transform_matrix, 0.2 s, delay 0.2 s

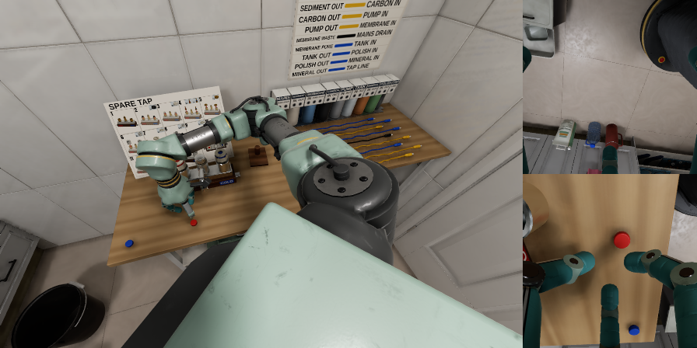R 443 -204 86, 0 0 -100, -24 97 0, 32, tips 0 -24 146, 20 12 146, -20 12 146. L 344 386 337, 0 0 -100, 0 -100 0, 142, tips 0 82 147, 71 -41 147, -71 -41 147. Base. Head -57 50. Camera 66 -63 652, 34 -54 -77, -84 -54 0
right matrix: -0.972 -0.235 0.000 0.443 -0.235 0.972 -0.005 -0.204 0.001 -0.005 -1.000 0.086; gripper: 0.032; thumb: 0.000 -0.024 0.146; index: 0.020 0.012 0.146; middle: -0.020 0.012 0.146
left matrix: 1.000 0.000 -0.002 0.344 0.000 -1.000 -0.001 0.386 -0.002 0.001 -1.000 0.337; gripper: 0.142; thumb: 0.000 0.082 0.147; index: 0.071 -0.041 0.147; middle: -0.071 -0.041 0.147
base: 0.000 0.000 0.000
head: -1.002 0.881

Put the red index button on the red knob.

right matrix: -0.968 -0.252 -0.005 0.430 -0.252 0.968 0.002 -0.194 0.005 0.003 -1.000 0.056; gripper: 0.033; thumb: 0.000 -0.025 0.146; index: 0.021 0.013 0.146; middle: -0.021 0.012 0.146
